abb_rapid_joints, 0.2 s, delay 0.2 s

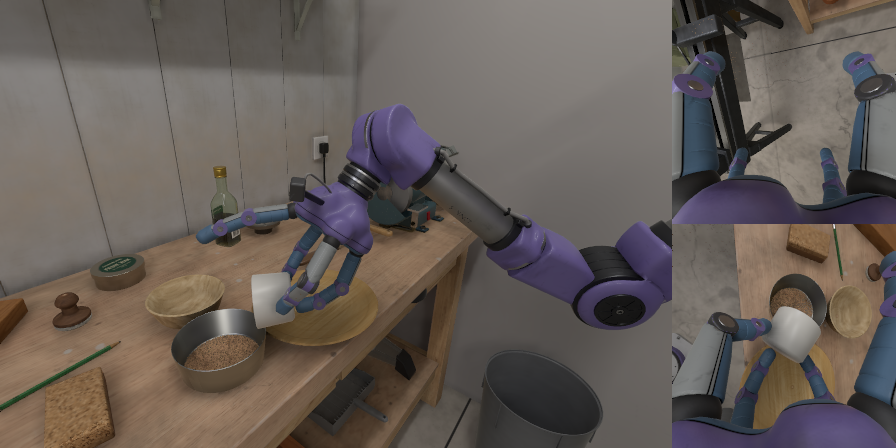R joints 27 10 99 67 -114 120, 712 -231 117, 50 33 -80, 33 -93 -17, 68, tips 0 -38 179, 140 0 161, -1 50 181, -32 0 179. L joints 16 109 134 -115 92 -66, 466 413 332, 41 15 -90, 15 -98 -10, 195, tips 0 110 179, 110 0 179, 0 -110 179, -110 0 179. Camera 565 177 402, 16 -91 -38, -98 -18 1
T_ROB_R: MoveAbsJ [27.3,9.9,98.7,66.7,-114.4,119.7], vmax, fine, tool0;
T_ROB_R: g_MoveTo 67.6;
T_ROB_R: Set_thumb [0.0,-37.7,179.2];
T_ROB_R: Set_index [139.9,0.0,160.8];
T_ROB_R: Set_middle [-1.2,49.5,181.3];
T_ROB_R: Set_ring [-32.4,0.0,179.1];
T_ROB_L: MoveAbsJ [16.4,109.3,133.7,-115.1,92.0,-66.4], vmax, fine, tool0;
T_ROB_L: g_MoveTo 195.4;
T_ROB_L: Set_thumb [0.0,109.8,178.8];
T_ROB_L: Set_index [109.9,0.0,178.8];
T_ROB_L: Set_middle [0.0,-109.9,178.8];
T_ROB_L: Set_ring [-109.9,0.0,178.8];

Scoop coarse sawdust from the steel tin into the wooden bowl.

T_ROB_R: MoveAbsJ [38.7,-1.4,82.3,52.8,-119.6,126.0], vmax, fine, tool0;
T_ROB_R: g_MoveTo 53.1;
T_ROB_R: Set_thumb [0.0,-23.8,173.9];
T_ROB_R: Set_index [140.4,0.0,160.4];
T_ROB_R: Set_middle [-0.7,29.5,175.3];
T_ROB_R: Set_ring [-31.9,0.0,178.5];
T_ROB_L: MoveAbsJ [16.7,108.8,133.7,-115.6,92.6,-66.6], vmax, fine, tool0;
